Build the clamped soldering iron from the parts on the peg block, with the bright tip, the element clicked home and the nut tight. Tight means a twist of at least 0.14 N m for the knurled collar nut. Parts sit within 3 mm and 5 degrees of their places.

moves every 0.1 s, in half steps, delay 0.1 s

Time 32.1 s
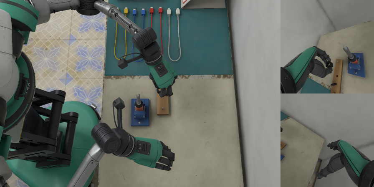C568 R498769310500600500600500491096t515488623i521606624m504606625r487607622l472604602e421757254 L507805373500600500442500581019t515472624i524438625m506438625r490459557l478459552e443783456

L457406478500508502500t501489497r500499499
L449418475500506500500
L439438470502504500500
L439464470
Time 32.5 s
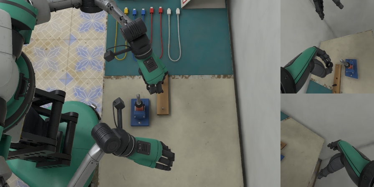C568 R498769310500600500600500491096t515488623i521606624m504606625r487607622l472604602e421757254 L497785368501600500446501584019t515472624i524438625m506438625r490458556l478458551e447777453

L447486473500502502500e504492497
L466498483
L485500492
hold
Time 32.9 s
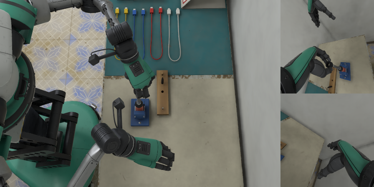C568 R498769309500600501600500491096t515488623i521606624m504606625r487607622l472604602e421757254 L488782363500600500447500585019t515472624i524438625m506438625r490458556l478458551e448775452

L500500500
hold
L498506502500500498500
L498518502499500492500
L498530502498500488500
